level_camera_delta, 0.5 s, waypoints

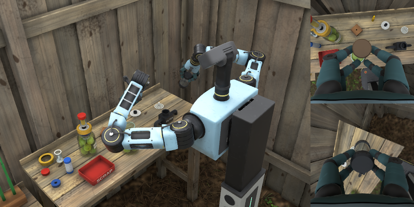R 156 1031 1726, -26 89 37, 86 39 -34, 30, tips 19 -23 130, 19 23 130, -19 23 130, -19 -23 130. L -164 971 1386, -32 86 40, 78 0 63, 29, tips 19 22 131, 19 -23 131, -19 -11 128, -19 11 128. Base. Camera 1278, -2 58 82, 100 3 0

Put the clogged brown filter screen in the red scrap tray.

R500500500500500500485t499524491i503463480m503463480r503536481 L382565362499457500485t500492498i500513496m500499501r500501501 B500500500
